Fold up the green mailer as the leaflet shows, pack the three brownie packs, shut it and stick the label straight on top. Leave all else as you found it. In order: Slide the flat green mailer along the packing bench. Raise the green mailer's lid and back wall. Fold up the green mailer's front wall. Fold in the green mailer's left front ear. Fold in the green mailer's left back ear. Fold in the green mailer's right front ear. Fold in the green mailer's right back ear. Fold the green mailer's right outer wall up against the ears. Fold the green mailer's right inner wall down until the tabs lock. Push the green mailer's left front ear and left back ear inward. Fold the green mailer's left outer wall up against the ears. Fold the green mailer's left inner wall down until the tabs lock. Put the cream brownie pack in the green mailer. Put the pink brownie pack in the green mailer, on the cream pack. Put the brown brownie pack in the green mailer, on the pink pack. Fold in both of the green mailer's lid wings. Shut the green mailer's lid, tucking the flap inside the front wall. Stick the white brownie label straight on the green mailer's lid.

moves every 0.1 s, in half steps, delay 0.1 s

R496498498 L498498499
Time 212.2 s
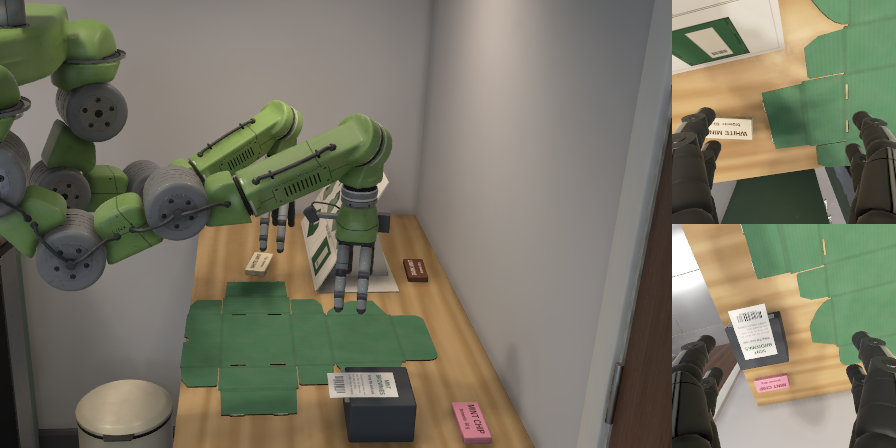C522 R517665574500600500512500599126t518426647i518574647m482574647r482426647e445623556 L479687683500600500488500401126t518574647i518426647m482426647r482574647e415651649

hold
hold
hold
L497498497
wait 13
R501498494499498497500
R518494471487484490500
R536490446473470481500e502510501
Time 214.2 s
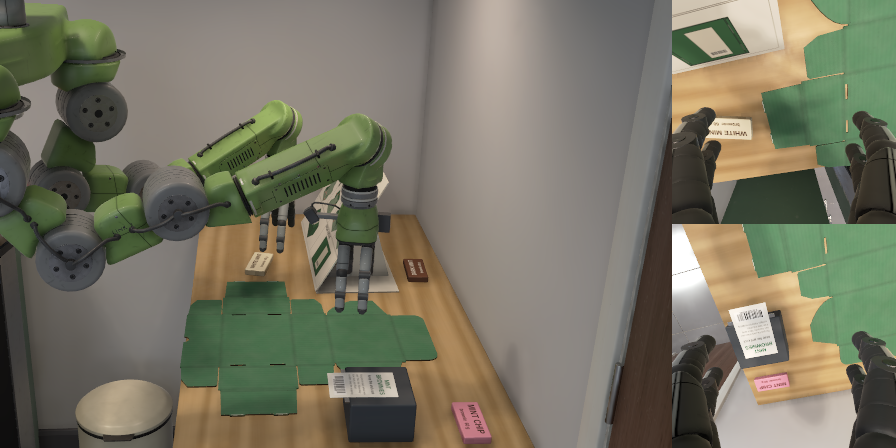C522 R518665574500600500512500599126t518426647i518574647m482574647r482426647e445623556 L479687682500600500488500401126t518574647i518426647m482426647r482574647e415651649

R550482433464462477500e504516502
R556478429461460475500
R563466430456456476500
R566458431450454475500
R571446436445452475500
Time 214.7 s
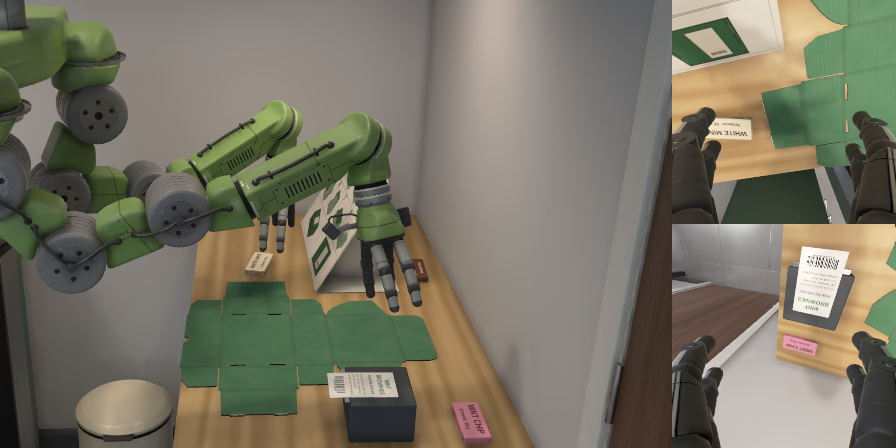C522 R534658555526592470478536591126t518426647i518574647m482574647r482426647e446625556 L479687682500600500488500401126t518574647i518426647m482426647r482574647e415651649

R571436440442450478500
R572422447437450480500
R573412456432450480500
R570402468427450482500
R566394480424452483500e496502498
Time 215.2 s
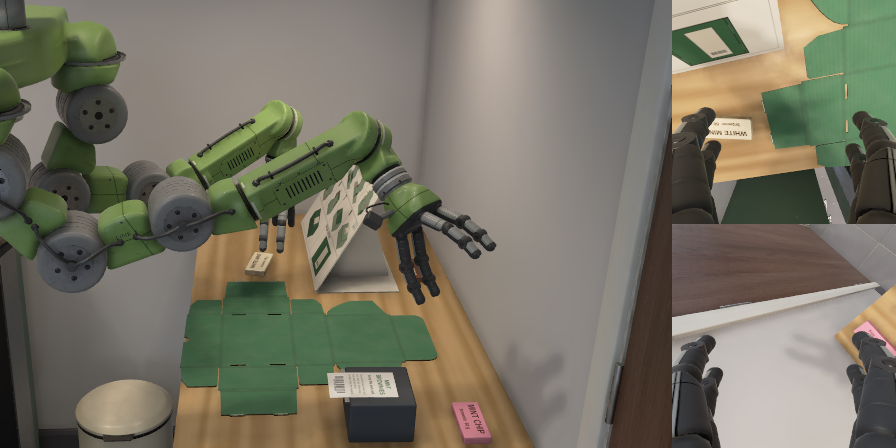C522 R554639541559561447456580542126t518426647i518574647m482574647r482426647e447628557 L479687682500600500488500401126t518574647i518426647m482426647r482574647e415651649

R562386495420452483500e496500500
R555384510416454486500e496506498
R547384528410456485500e498512499
R542382543407458486500e498508499
R534388561405460486500
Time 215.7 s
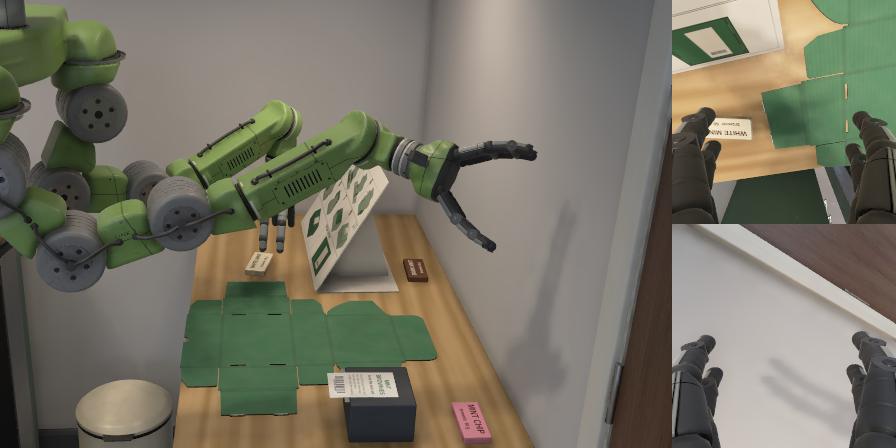C522 R571608544586511450465584459126t518426647i518574647m482574647r482426647e446627557 L479687682500600500488500401126t518574647i518426647m482426647r482574647e415651649

R523394574402464484500
R513406592398466482500
R504420603398468482500
R492436615395470481500
R483452620395470479500
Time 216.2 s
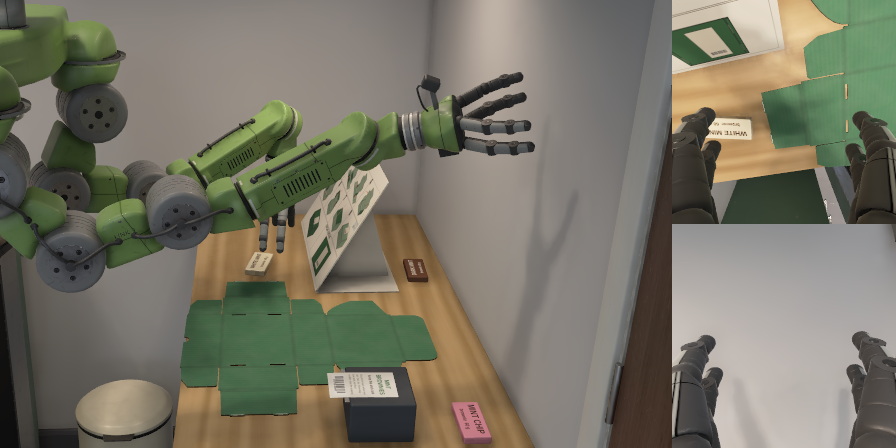C522 R576582568594470488493518402126t518426647i518574647m482574647r482426647e446627557 L479687682500600500488500401126t518574647i518426647m482426647r482574647e415651649

R474474624396472477500
R465490625396472472500
R457514623395472470500e504506495 Le502498501
R453534617395472470500e512522499
R449556607398470469500e512526497
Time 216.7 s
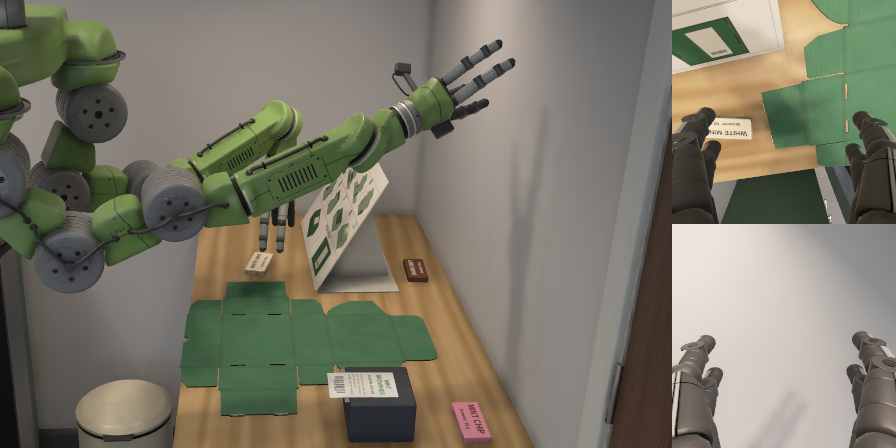C522 R568580602583464543507430428126t518426647i518574647m482574647r482426647e444623556 L479687682500600500488500401126t518574647i518426647m482426647r482574647e415651649

R444570593400468468500e512516499 Le504500502
R438584577404466465500e506506496
R436596563406464466500e507502499
R434606545408462465500e505498498
R436610526410460466500e505492498
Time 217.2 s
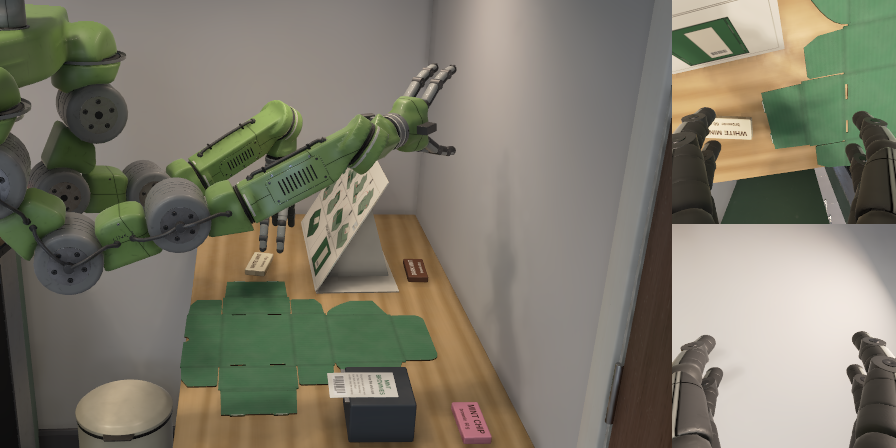C522 R553602625558500581488401508126t518426647i518574647m482574647r482426647e445628556 L479687682500600500488500401126t518574647i518426647m482426647r482574647e415651649

R438614507413456469500e507490499
R439614490417454471500
R443610472420452472500
R443606456423450476500
R446598440426450479500
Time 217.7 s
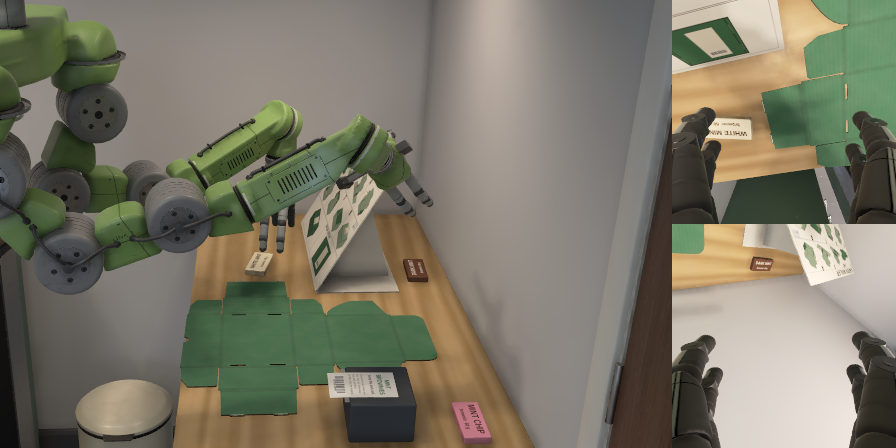C522 R537633624533550580449438559126t518426647i518574647m482574647r482426647e446628556 L479687682500600500488500401126t518574647i518426647m482426647r482574647e415651649

R451590429429450483500
R455578420431450486500
R457568415434450490500
R460556409439450494500
R466546405443452496500
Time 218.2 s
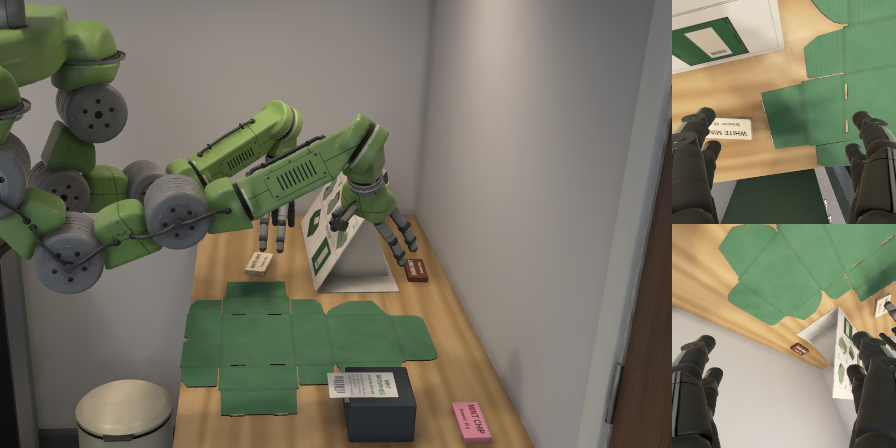C522 R525656604513587548416484553126t518426647i518574647m482574647r482426647e445626556 L479687682500600500488500401126t518574647i518426647m482426647r482574647e415651649

R471534405445454499500
R472524406448456503500
R476514408452458504500
R480508418458464505500
R486502448474478504500
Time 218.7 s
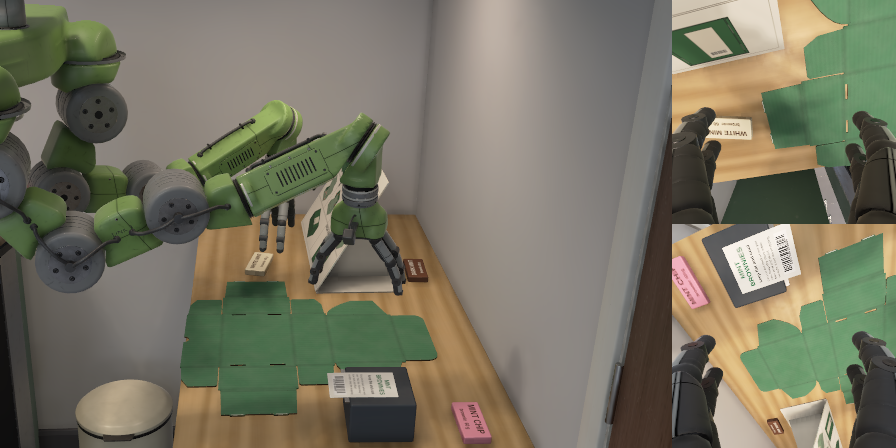C522 R518664579502600508402500518126t518426647i518574647m482574647r482426647e445624556 L479687682500600500488500401126t518574647i518426647m482426647r482574647e415651649

hold
R495498496497498501500
R496498498
hold
R496490498e504492502 L498490499e502492501
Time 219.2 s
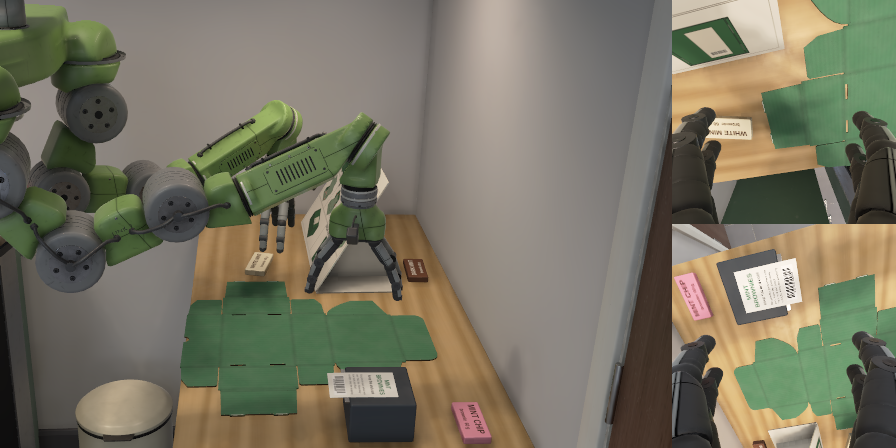C522 R517664574500600500401500512126t518426647i518574647m482574647r482426647e445623556 L479687682500600500488500401126t518574647i518426647m482426647r482574647e415651649

R496478498e504478502 L496476498e502480501
R496462498e504464502 L496462498e502466501
R496450498e504454502 L496450498e504458502
R496448498e504452502 L496450498e504456502
R497454497e504454502 L499452497e504456502
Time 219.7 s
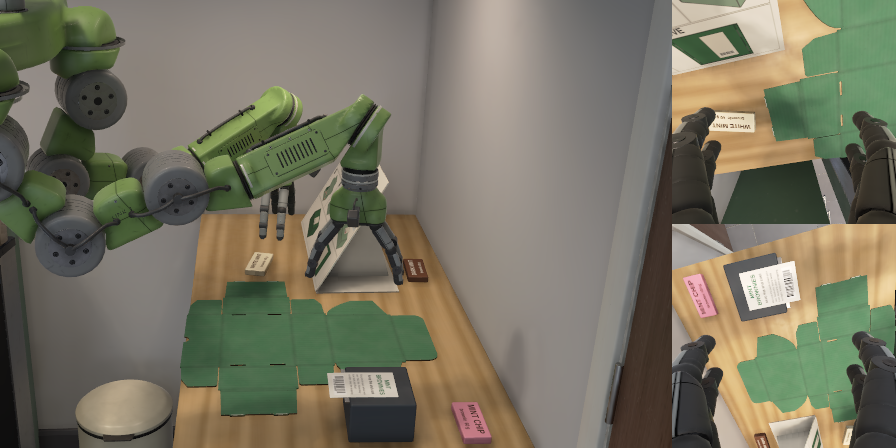C522 R517656574500600500401500512126t518426647i518574647m482574647r482426647e445617556 L479678682500600500488500401126t518574647i518426647m482426647r482574647e415644649

R497456497e504454500 L499454497e504456502
R499452497e504454502 L498452499e502454501
R496452498e504454502 L496454498e502456501
R496454498e502456501 L496454498e502456501
R496458498e504458502 L496456498e502458501
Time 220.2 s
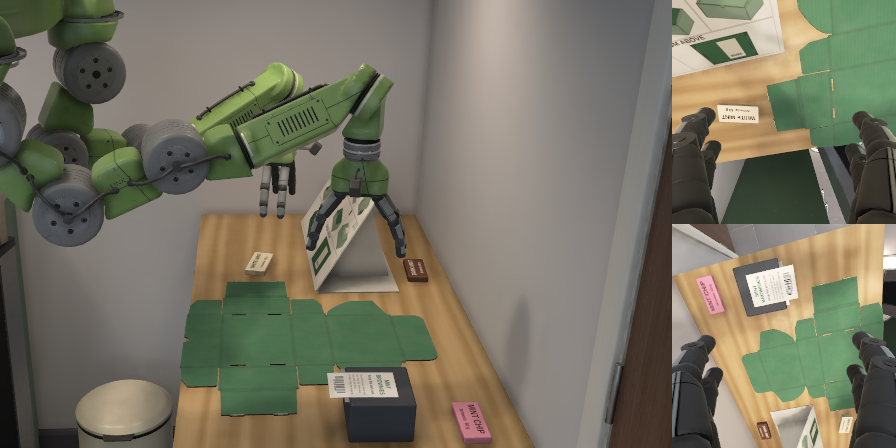C522 R517645574500600500401500512126t518426647i518574647m482574647r482426647e445604556 L479667682500600500488500401126t518574647i518426647m482426647r482574647e415632649

R496458498e504458502 L499456497e502458501
R496464498e502464501 L499464497e500462500
R497476497e502476501 L498476499e501472498
L496490498
hold
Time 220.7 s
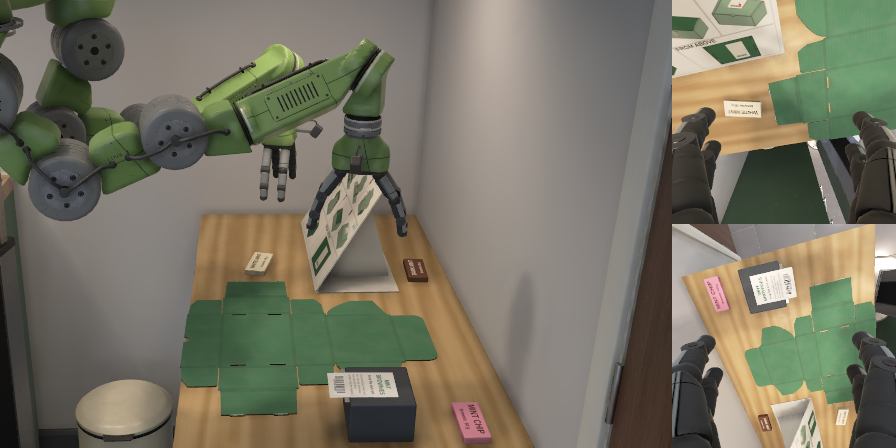C522 R517635574500600500401500512126t518426647i518574647m482574647r482426647e445595556 L479658683500600500488500401126t518574647i518426647m482426647r482574647e415622649

hold
hold
hold
B499498503
R496498498 B496492514
B493486528
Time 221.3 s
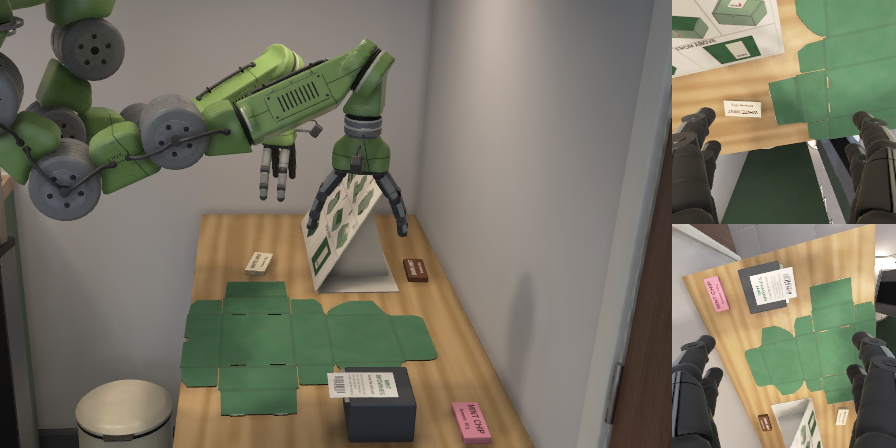C522 R517635574500600500401500511126t518426647i518574647m482574647r482426647e445594556 L479658683500600500488500401126t518574647i518426647m482426647r482574647e414622649

B491483533
B493488524
B497495512
B498499514
B496499527
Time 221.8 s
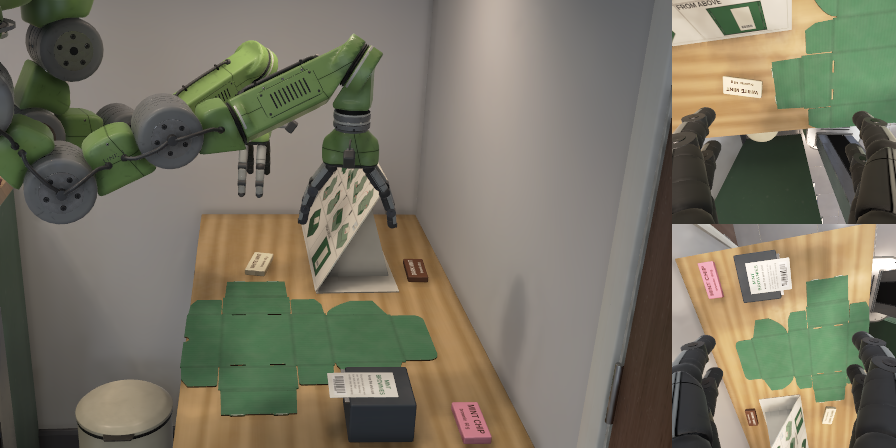C522 R513635580501600501400501503126t518426647i518574647m482574647r482426647e444594557 L466657685500600500496500400126t518574647i518426647m482426647r482574647e406622647

B494498542
B493497554
B491496564
L490494493 B489495571
B488495574
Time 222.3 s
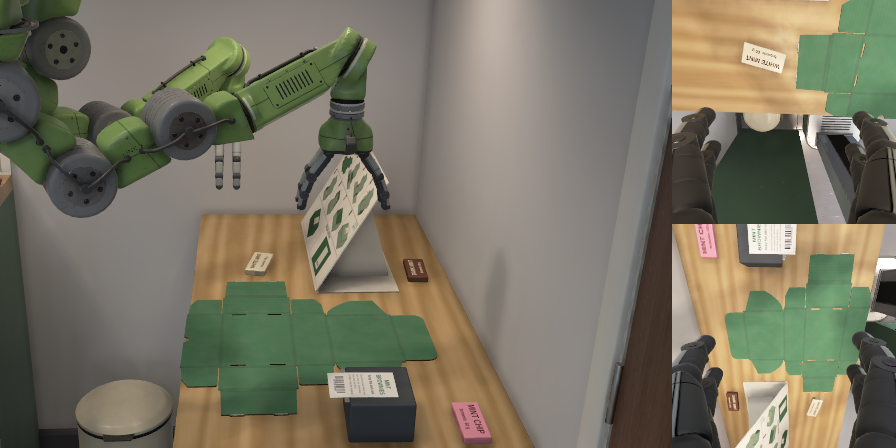C522 R510635605500600500401500487126t518426647i518574647m482574647r482426647e444594569 L446658701500600500513500401126t518574647i518426647m482426647r482574647e392622652

B489495575
B490496572
B491496566
B492497557
B493497545
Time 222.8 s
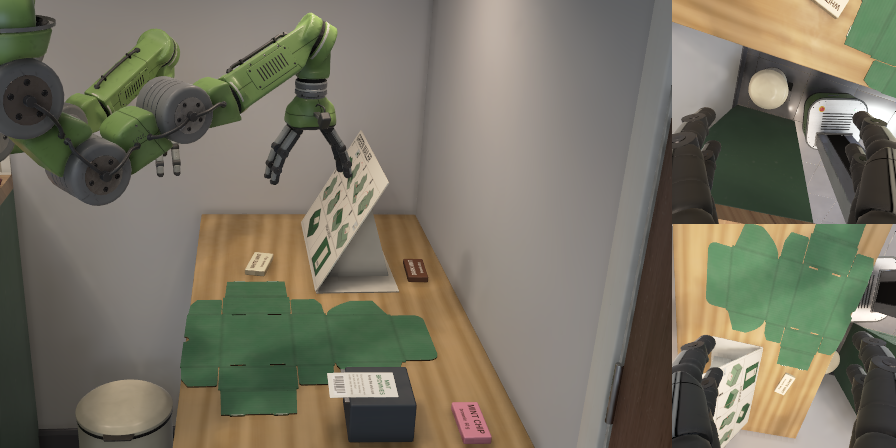C522 R494635640500600500408500461126t518426647i518574647m482574647r482426647e440594588 L408658715500600500538500408126t518574647i518426647m482426647r482574647e368622655

B495498531
B497499516
hold
hold
hold
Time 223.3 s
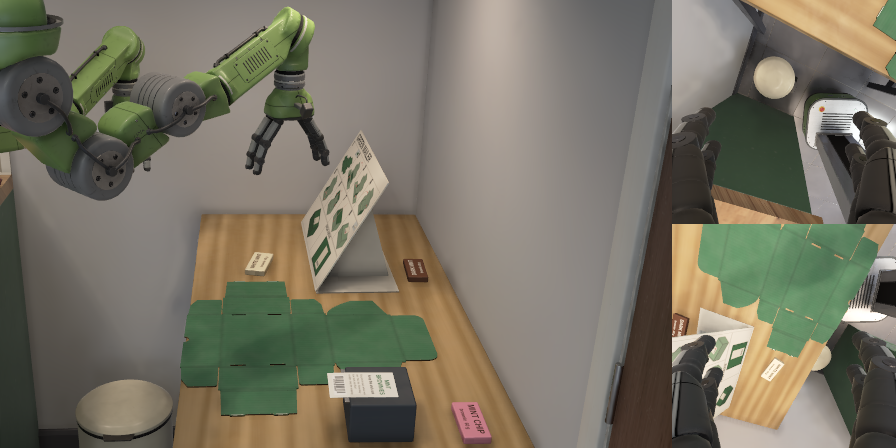C522 R485635651500600500412500452126t518426647i518574647m482574647r482426647e437594595 L392657718500600500547500412126t518574647i518426647m482426647r482574647e359622654

hold
hold
hold
hold
hold
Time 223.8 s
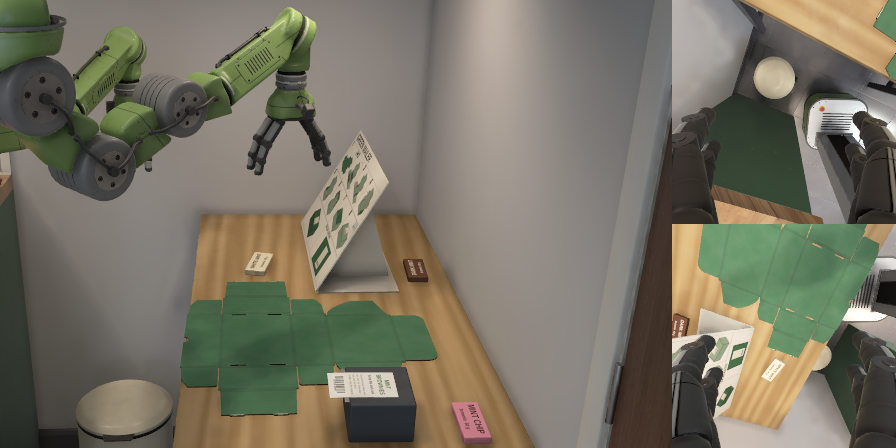C522 R486635652500600500412500452126t518426647i518574647m482574647r482426647e437594595 L392658718500600500547500412126t518574647i518426647m482426647r482574647e359622654

hold
R500502496502520503500t500503500i500497500m500497500r500503500 L537518480500536504500t500497500i500504500m500504500r500497500
R500504493503540505500t500509500i500491500m500491500r500509500 L573536462501570509500t500491500i500509500m500509500r500491500
R503512485505548504500t500512500i500488500m500488500r500512500e505514488 L590544452503586510500t500488500i500512500m500512500r500488500e522520498
R504520475505550504500t500510500i500489500m500489500r500511500 L590544452503586510500t500490500i500511500m500511500r500489500
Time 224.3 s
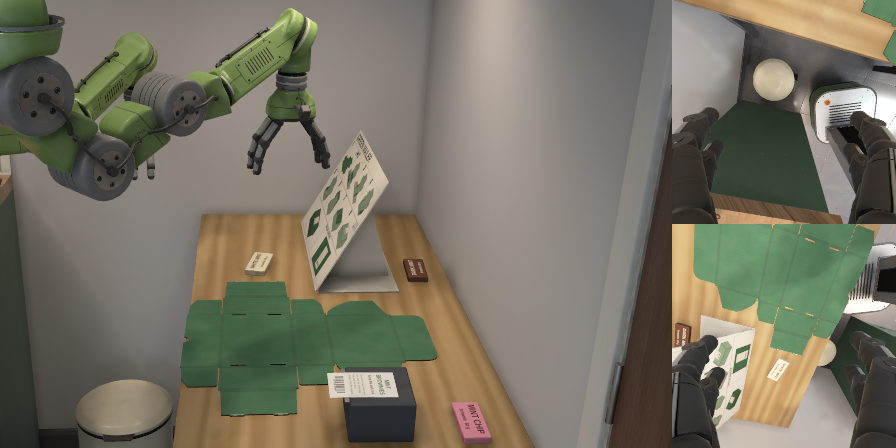C522 R486636651498600502406499465123t518430647i518569647m482569647r482431647e437594594 L400662715497600500524501403122t518570647i518431647m482431647r482570647e362625654

R502528464506550506500t500507500i500489500m500489500r500511500 L589544450505586509500t500493500i500511500m500511500r500489500
R501536458506550506500t500505500i500489500m500489500r500511500e498510480 L589542450507588508500t500495500i500511500m500511500r500489500e534538487
R501546451506548503500t500505500i500489500m500489500r500511500 L587544451509588507500t500495500i500511500m500511500r500489500
R502554443506548503500t500506500i500489499m500489499r500511499 L586544454509586504500t500494500i500511499m500511499r500489499
R505562437506548503500t500508499i500489494m500489494r500511494 L586544454510586501500t500492500i500511494m500511494r500489494
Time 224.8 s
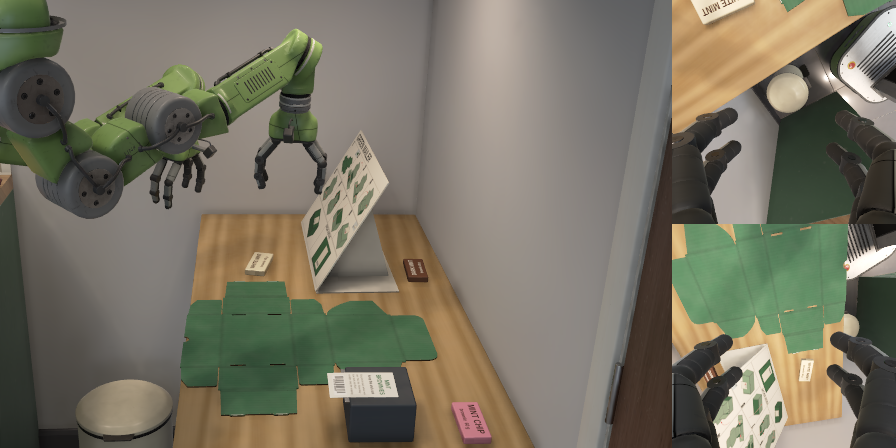C522 R487644643497600508401496510091t518444647i518551647m482551647r482449647e435600585 L424674703491599510447504416091t518556647i518449647m482449647r482551647e371633650

R507566433506548503500t500508500i500488489m500488489r500512489 L586542454512586500500t500492500i500512489m500512489r500488489
R507572429507548500500t500509498i500488485m500488485r500512485 L586544454511586498500t500491499i500512486m500512486r500488486
R508578426507548500500t500509494i500496493m500496493r500504493 L586544454512586497500t500491494i500504493m500504493r500496493
R509582425507548500500t500509491i500497495m500497495r500503495 L585544455511586496500t500491491i500503495m500503495r500496495
R512584426507550500500t500509489 L583544456510588494500t500491488
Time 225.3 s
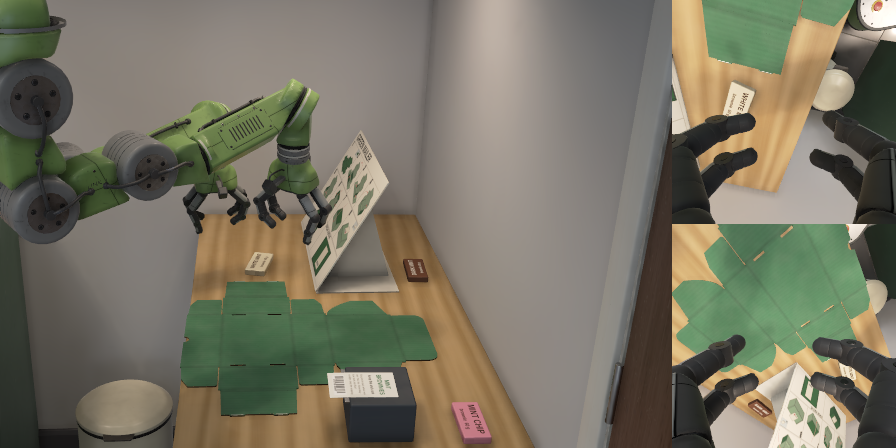C522 R489663626500599516415492552059t518458644i518533633m482533633r482467633e428615570 L447686691503597523402507479059t518542645i518467633m482467633r482533633e377643646

R514586425506550499500t500509494i500497499m500497499r500503499 L584544458508588490500t500491493i500503499m500503499r500497499
R515588426506548499500t500509500i500488495m500488495r500512495 L584544458507586489500t500490499i500512495m500512495r500488495
R518592429505548497500t500498501i500500499m500500499r500500499 L584546458507586489500t500502500i500500499m500500499r500500499
R522592431505548497500t500499495 L585544459506588487500t500500496i500498500m500498500r500502500
R525592436506550494500 L586544461504588486500t500502496i500494502m500494502r500506502
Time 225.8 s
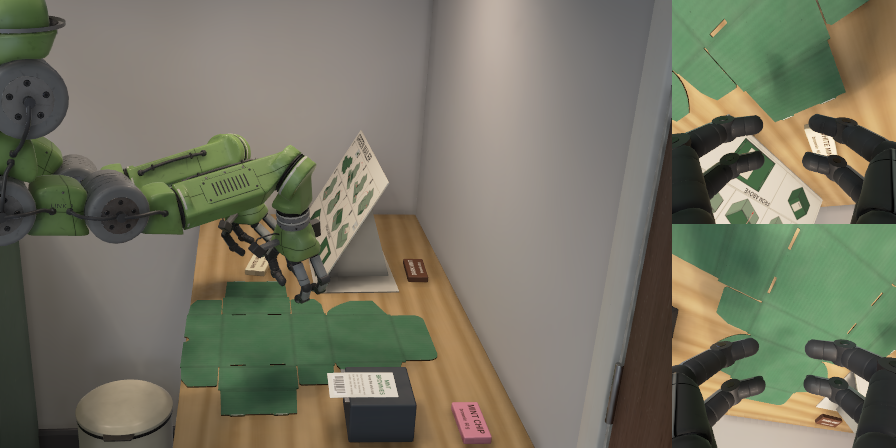C522 R494686606509598520446488583040t518470636i518525629m482525629r482475629e420628558 L471698679525595519418511556039t518530636i518475629m482475629r482525629e382648643

R528590442506550494500 L586544461501586486500
R531588447506548494500 L586544461501586486500t500500499i500499500m500499500
R532580456503546494500 L579540465499580487500r500501500
R521550473501530495500 L549524481498552489500
R507516491e496534498 L516506495e516488511
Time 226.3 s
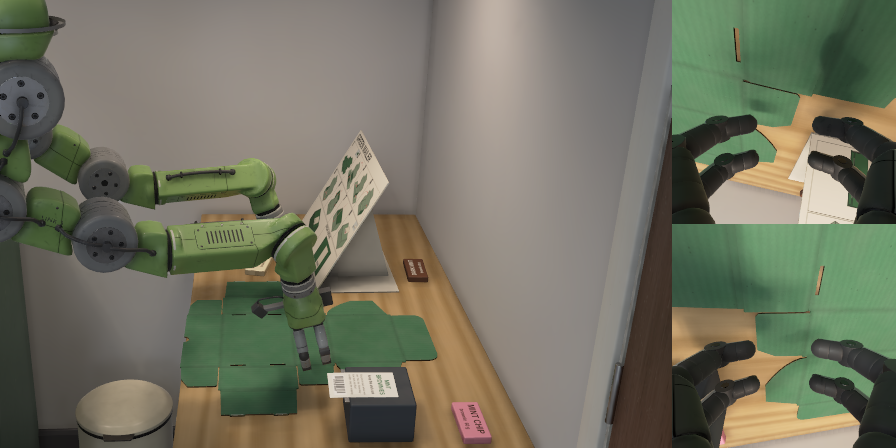C522 R501708592519596519483484597046t518469631i518531630m482531630r482469630e417637553 L492709669540592496476514596046t518531631i518469631m482469631r482531631e396643648

hold
hold
L497494502
hold
hold
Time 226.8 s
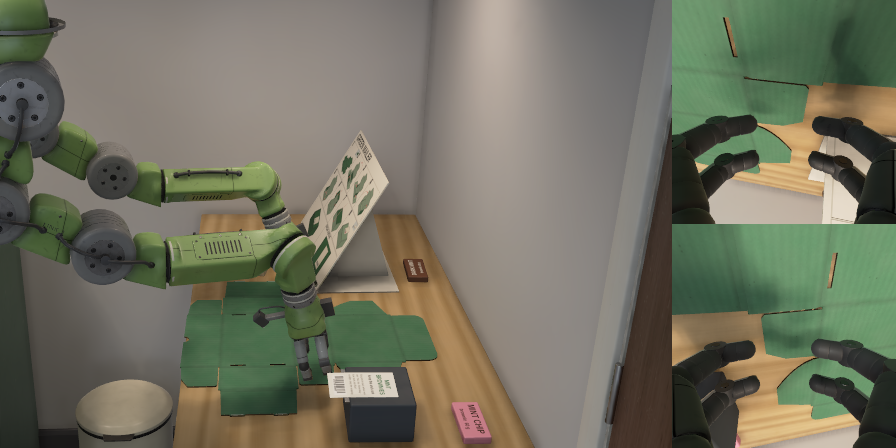C522 R503712590523596517491484598047t518469630i518531630m482531630r482469630e417641553 L496711667542590489492516598046t518531631i518469631m482469631r482531631e398642649

R500526500 L500526500
R499546498 L497546499
R496546498 L495548499
R497532499 L497532499500500500500
R497516499 L497516499
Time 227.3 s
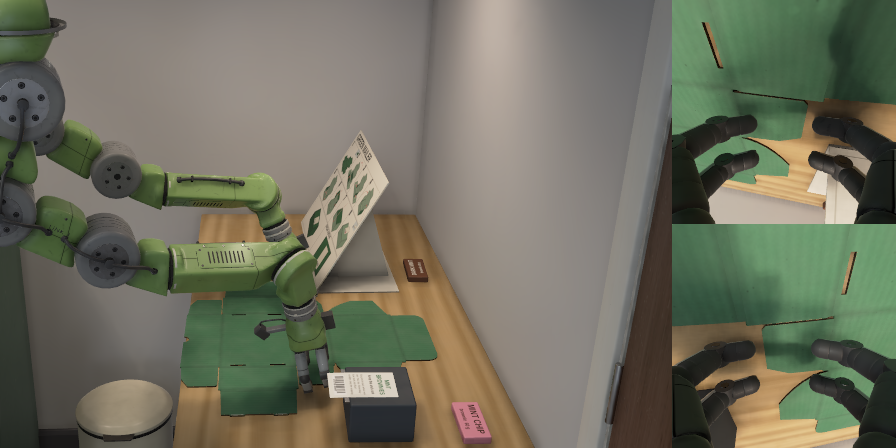C522 R503720590522596517491484598047t518469630i518531630m482531630r482469630e418643553 L497719667542590489491516598046t518531631i518469631m482469631r482531631e399642650

hold
Rt500499502
Rt500499503 Lt500502502
R494510501
R490506506t500498504 L489508490
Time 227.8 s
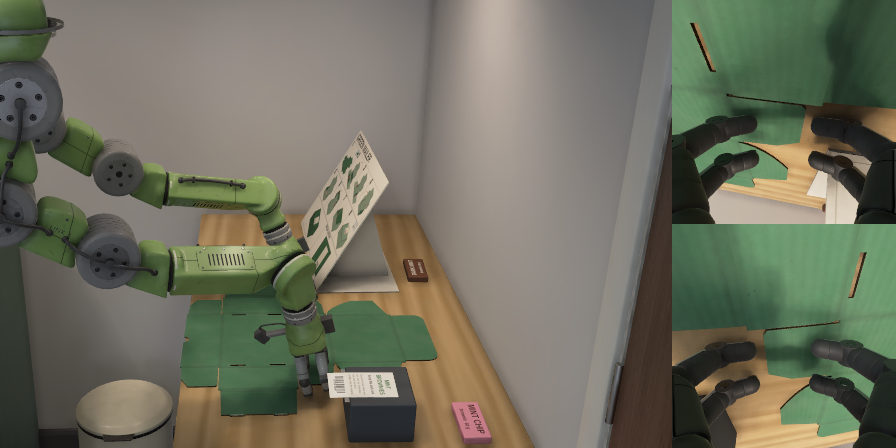C522 R503721590523596517491485598045t518470628i518531630m482531630r482469630e419643554 L497719667542590490491515599044t518530629i518469631m482469631r482531631e401641650

R481504511t500498504 L479504484t500503503
R465502511 L463502485
R451504511 L448502491497498499500
R440504508502498499500 L437504495
R440504505 L434504499498498501500
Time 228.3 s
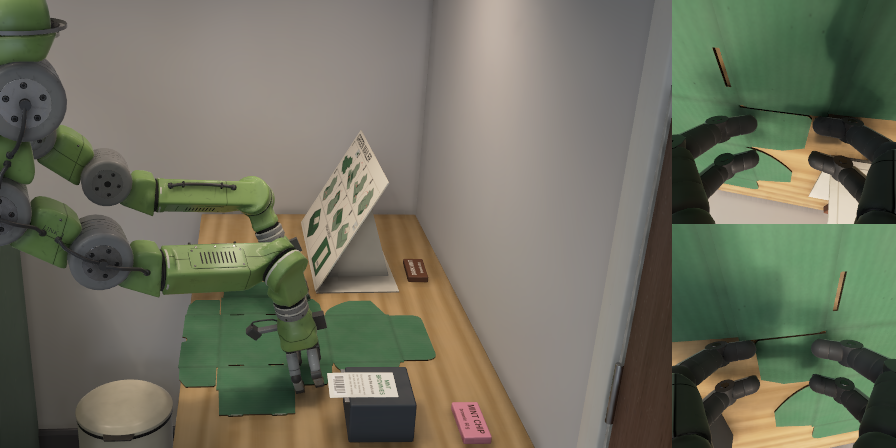C522 R498720592523596516491485598046t518469631i518531630m482531630r482469630e414644553 L491719665542590490491515598046t518532631i518469631m482469631r482531631e393646647

R460504503503498501500 L456504500498498501500
L481504499t500500501
R497506502
hold
R497500499 L498498501t501503503i500496503m500496503r500503503
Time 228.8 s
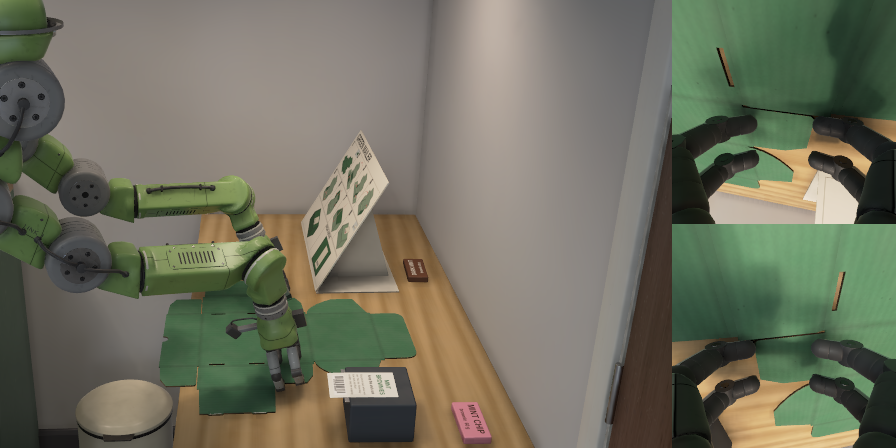C522 R491720593523596517489485598047t518468632i518531630m482531630r482469630e408644551 L483719665542590490490515598046t518532631i518469631m482469631r482531631e385650645

R505468492t500500501 L503468510t501508509i500491510m500491510r500509510
R514434485500494500500 L502438515498494501500t501519516i500490514m500490514r500509514
R530424492499468503500t500501498 L477440497500470507500t500515511i500485511m500485511r500515511
R539436503498440508500 L443466471501442518500t499513505i500484506m500484506r500516506
R548444511495422512500 L424486454500424523500
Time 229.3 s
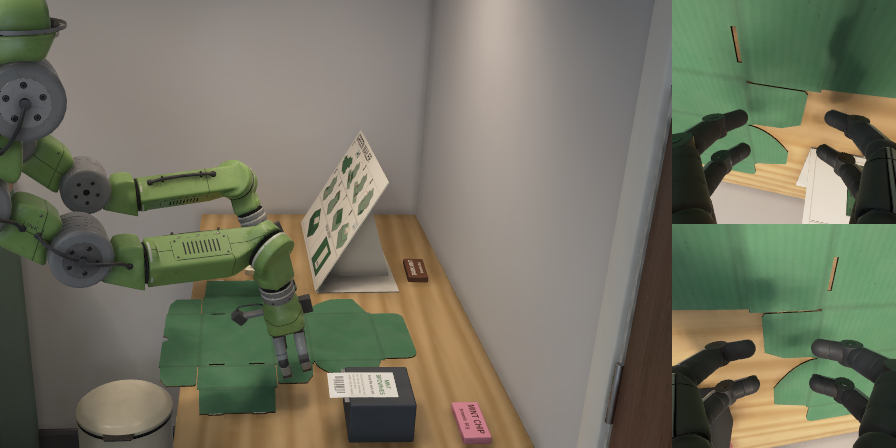C522 R494710591520596519480485597047t518469632i518531630m482531630r482469630e410641551 L482710667541591494481515597076t519548646i518456644m482456644r482544645e383650645

R553450515493414511500 L419494450495416524500
R555452519490410511500 L417500449491414524500t500503499
R552452521489410509500 L415500450489414525500
R550450522488410507500 L413500451485414523500
R550448522486410504500 L413500451482414520500
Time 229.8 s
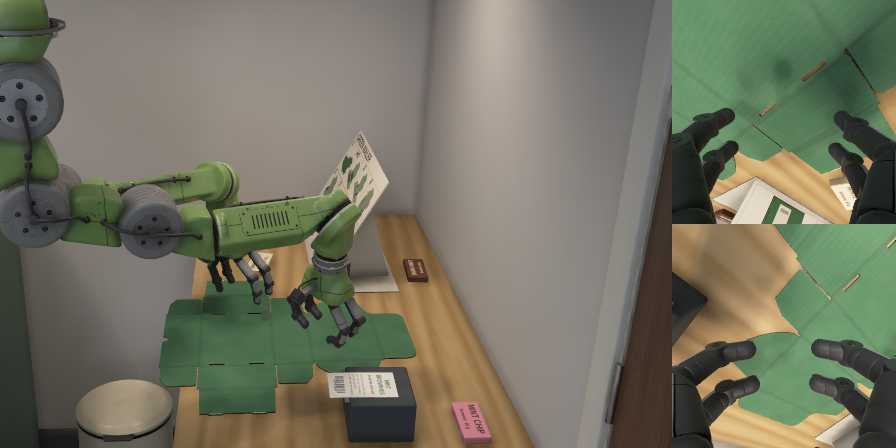C522 R507697595494598518419485557046t518469630i518531630m482531630r482469630e437630559 L460708655518598511418509557095t518556647i518445646m482444646r482556647e373650636

R548448523487410501500 L411498451478412518500
R544450520487418498500 L415498455478418513500
R526466513492448498500 L444500472484448509500
R508486505 L478500490
R500498500
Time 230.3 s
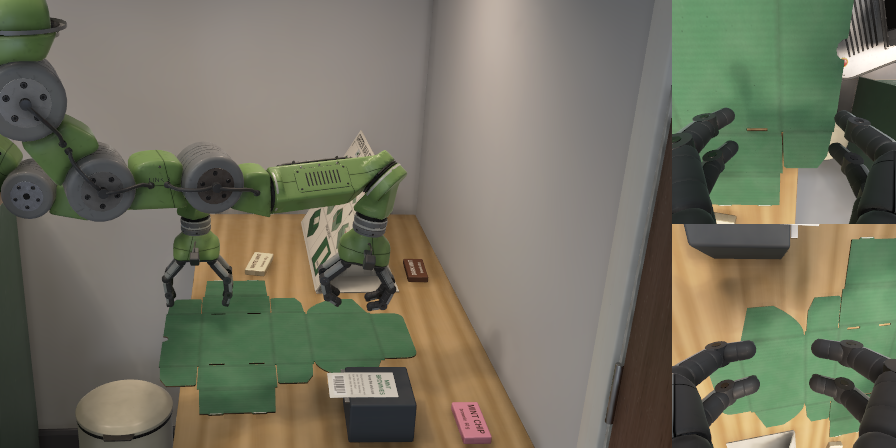C522 R518686599485599499402485491046t518469630i518531630m482531630r482469630e456616570 L440708644501600501400501491095t519556647i518445646m482444646r482556647e363648634

hold
hold
hold
R496498500 L496500500
R494496501
